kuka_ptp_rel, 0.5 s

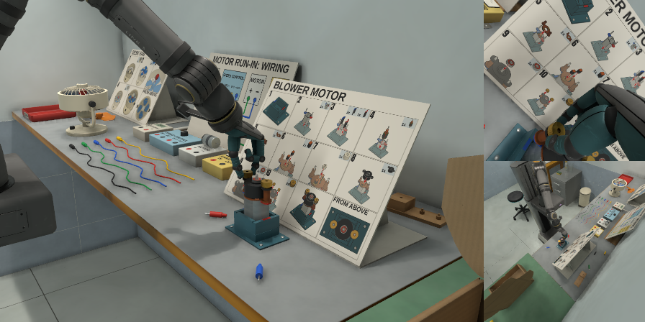R joints 23 29 -6 107 65 20 -84, 516 -181 122, 1 -1 -100, 100 -2 1, 8, tips 13 24 105, 14 53 105, 5 38 58. Torso joints 572. Base. Camera 18 -862 411, 55 78 -30, 81 -58 -1

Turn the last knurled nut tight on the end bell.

GRIP(7.5)
SET_thumb({thumb_x -16.2, thumb_y 3.1, thumb_z 0.0})
SET_index({index_x 13.5, index_y -3.1, index_z 0.3})
